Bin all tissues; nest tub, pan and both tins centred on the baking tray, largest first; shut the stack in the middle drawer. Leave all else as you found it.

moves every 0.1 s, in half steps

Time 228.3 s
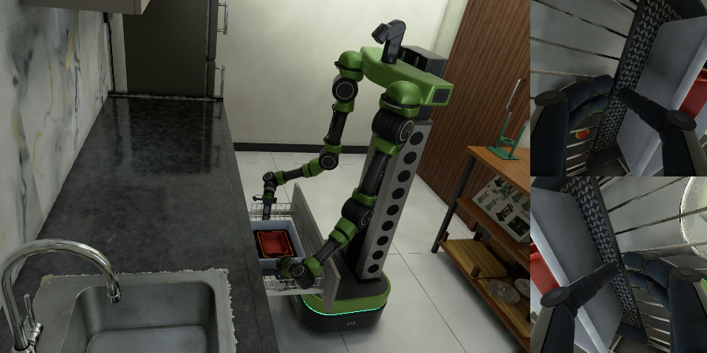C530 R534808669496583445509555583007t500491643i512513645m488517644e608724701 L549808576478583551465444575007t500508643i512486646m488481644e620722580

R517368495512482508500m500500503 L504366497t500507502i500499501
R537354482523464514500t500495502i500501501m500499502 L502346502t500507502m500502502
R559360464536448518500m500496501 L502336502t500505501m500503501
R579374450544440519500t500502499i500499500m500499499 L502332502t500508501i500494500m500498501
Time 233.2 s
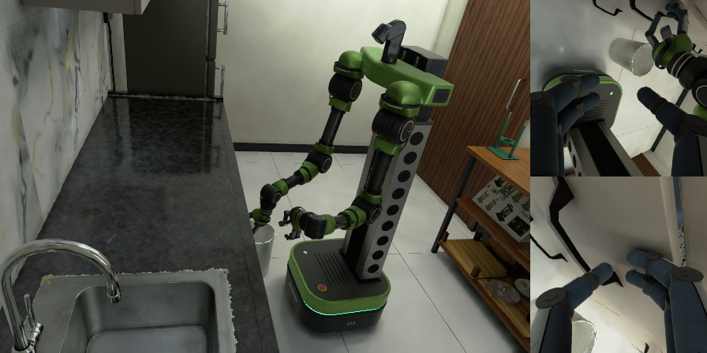C530 R502788621426567501434427518015t500485645i512519648m488514647e592721684 L550746574478583551465444575040t500529646i512472647m488473647e631724590

R468498493i500507502
R477498496i500497500
R485498496i500494499
R493500497i500496499
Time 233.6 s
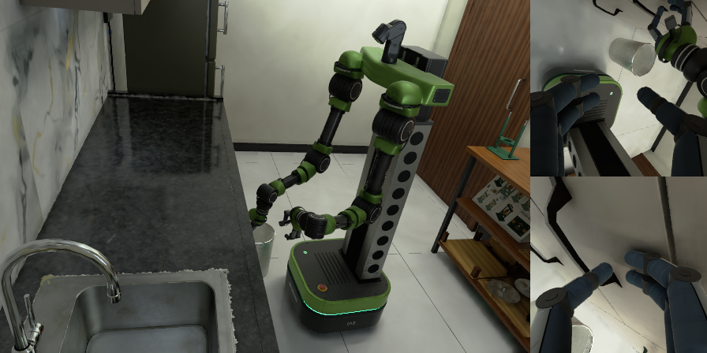C530 R498788620425567501435427518012t500485645i512514647m488514647e589720682 L550746574478583551465444575040t500529646i512472647m488473647e631724590

R516502501i500499500
R546500508t500496500i500505500m500503500
R590488517t500488500i500514500m500512500
R626476523t500487500i500514500m500513500
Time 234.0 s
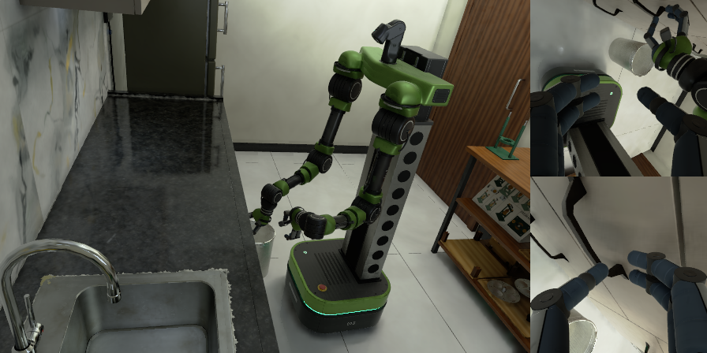C530 R506787621426567501434427518026t500478645i512521646m488521647e593722685 L550746574478583551465444575040t500529646i512472647m488473647e631724590

R651466527
R653464529
R615472523
R565482513
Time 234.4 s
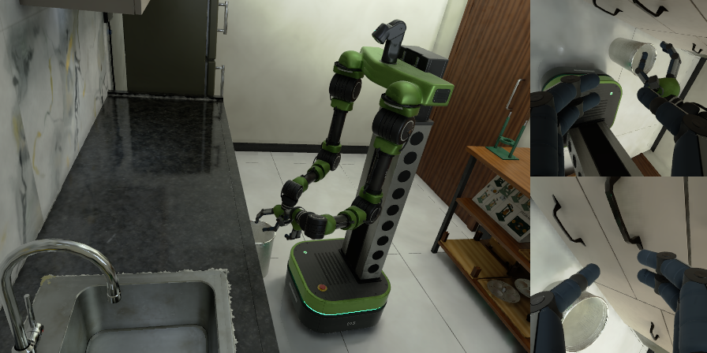C530 R528782625426567501434427518040t500471645i512528647m488528647e606724698 L550746574478583551465444575040t500529646i512472647m488473647e631724590

hold
R506498501
hold
hold
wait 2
